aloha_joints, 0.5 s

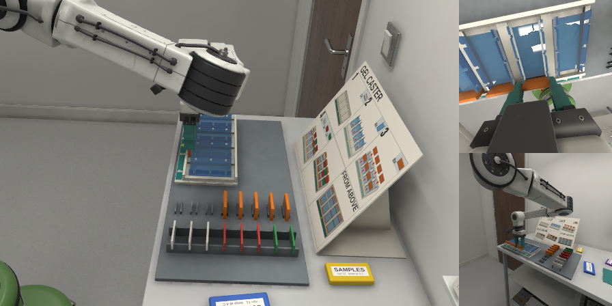R joints 23 76 -111 113 -111 82 -86, 616 188 66, -1 -8 -100, 0 -100 8, 55. Torso joints 557. Base. Camera 686 -802 707, 3 82 -57, 100 0 5
[0.409, 1.320, -1.929, 1.967, -1.934, 1.432, -1.500, 0.59, 0.557, 0.000, 0.000, 0.000]

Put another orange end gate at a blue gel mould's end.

[0.478, 1.306, -1.943, 1.999, -1.967, 1.360, -1.530, 0.52, 0.557, 0.000, 0.000, 0.000]
